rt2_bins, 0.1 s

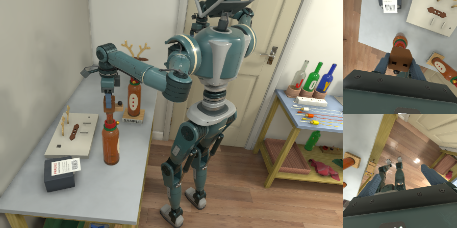R 326 -200 407, 0 0 -100, 0 -100 0, 110. L 111 532 349, -1 0 -100, 84 -54 -1, 52. Base. Camera -658 946 926, 57 -58 -58, -65 -75 11

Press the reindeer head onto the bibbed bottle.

0 128 128 128 128 128 128 0 128 128 125 128 128 128 158 128 128 128
